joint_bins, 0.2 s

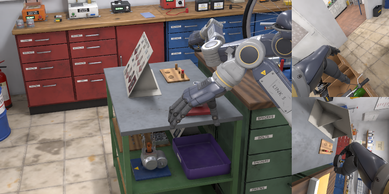R joints 43 75 77 64 -38 -49 -99, 243 -847 264, -36 -59 -72, 85 -52 1, 28, tips 14 16 125, 15 74 125, 7 44 66, -10 42 59, -22 41 53. L joints 39 77 -43 93 58 -98 24, 554 202 410, 5 -8 -100, -98 19 -7, 96, tips 15 12 123, 21 -106 124, 4 -106 125, -13 -107 122, -28 -104 102. Torso joints 648. Base. Camera 799 1065 900, -12 -90 -42, -99 15 -4

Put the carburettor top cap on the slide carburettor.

128 128 128 128 128 128 128 35 128 128 128 128 128 128 128 128 128 128 128 128 128 128 128 128 128 128 128 128 128 128 255 128 128 128 128 128 128 128 128 128 128 128 128 128 128 128 128 115 137 130
